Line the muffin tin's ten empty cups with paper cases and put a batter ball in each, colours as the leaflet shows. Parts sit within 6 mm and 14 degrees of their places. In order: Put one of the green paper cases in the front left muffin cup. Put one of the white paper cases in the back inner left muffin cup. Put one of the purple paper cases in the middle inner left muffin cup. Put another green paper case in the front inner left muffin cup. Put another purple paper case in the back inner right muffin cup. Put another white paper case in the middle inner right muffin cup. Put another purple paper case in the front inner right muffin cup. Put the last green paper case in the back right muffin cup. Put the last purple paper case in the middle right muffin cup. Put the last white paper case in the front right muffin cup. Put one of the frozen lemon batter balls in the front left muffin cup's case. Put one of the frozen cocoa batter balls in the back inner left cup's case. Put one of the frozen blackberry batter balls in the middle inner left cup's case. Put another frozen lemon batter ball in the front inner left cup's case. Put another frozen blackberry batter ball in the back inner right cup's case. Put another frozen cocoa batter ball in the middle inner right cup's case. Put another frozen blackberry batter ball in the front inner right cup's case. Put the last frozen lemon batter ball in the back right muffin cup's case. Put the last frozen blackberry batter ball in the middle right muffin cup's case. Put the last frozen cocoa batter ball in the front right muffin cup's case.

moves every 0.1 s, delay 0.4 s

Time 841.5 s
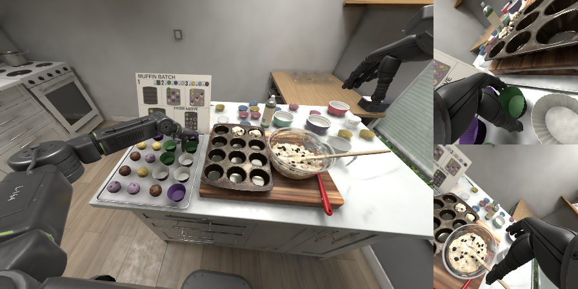C544 R579536328500600500511500599081t513490603i518589604m503590605r489590602l476588586e617514243 L468621373499600500429500429064t513499605i520423606m505422605r492466556l483467550e403567301

L508463503500500499500i500504500m500504500r500500497e505484506
L516455508t500493500i500505500m500506500l500500498e513479512
L531458515r500500498l500500498
L544465521500499500500r500500498
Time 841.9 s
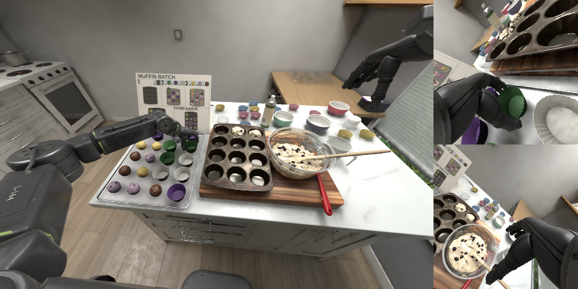C544 R579536328500600500511500599081t513490603i518589604m503590605r489590602l476588586e617514243 L468619373499600500429499429059t513496605i520424605m505425605r492466555l482467549e403566301

L555477526t501492500r500500498l500500498
L559488529
L558496528501499500500m500504499r500499498l500499498
L553500525
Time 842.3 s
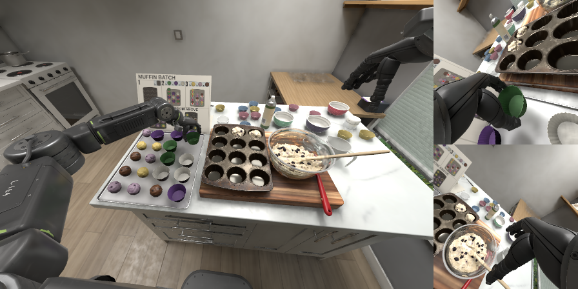C544 R579536328500600500511500599081t513490603i518589604m503590605r489590602l476588586e617514244 L473607376500600500429500429057t513495604i520425605m505426605r492466552l482467547e407560304

L543504520501499499500
L533506515
L520507509t500492500m500504500r500499499
L510507504501499500500
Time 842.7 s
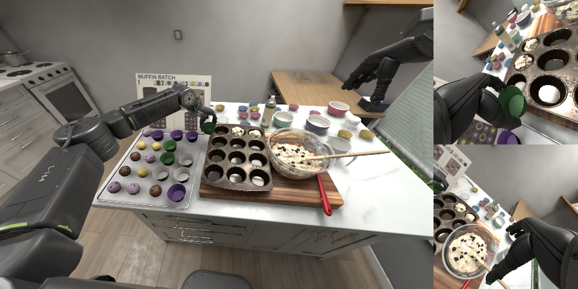C545 R579536328500600500511500599081t513490603i518589604m503590605r489590602l476588586e617514243 L492601386500600499430499429057t513495604i520425605m505426605r492466550l482466545e426558313

hold
hold
L499500499
hold
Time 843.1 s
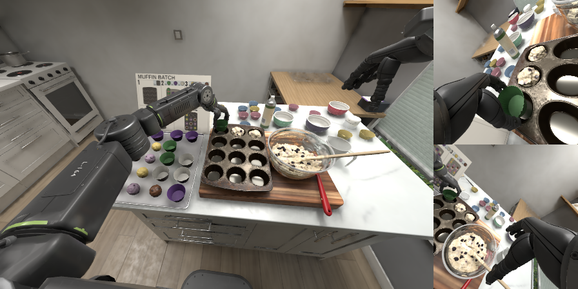C545 R579536328500600500511500599081t513490603i518589604m503590605r489590602l476588586e616514243 L505603392501600499430500428057t513495604i520425605m505426605r492465549l482466544e443559316

hold
L498507499
L497514499
L496516499
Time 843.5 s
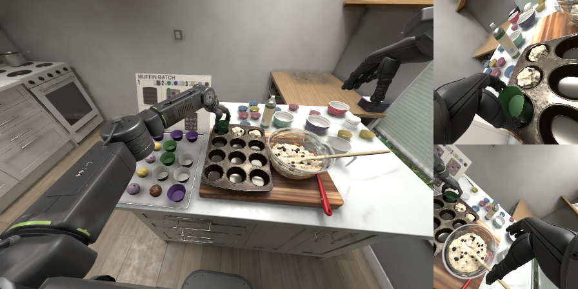C545 R579536328500600500511500599081t513490603i518589604m503590605r489590602l476588586e617514243 L506604393500600500431500428057t513495604i520425605m505426605r492464548l482466544e445560316

L496513499
L496508499
hold
hold
L499499498
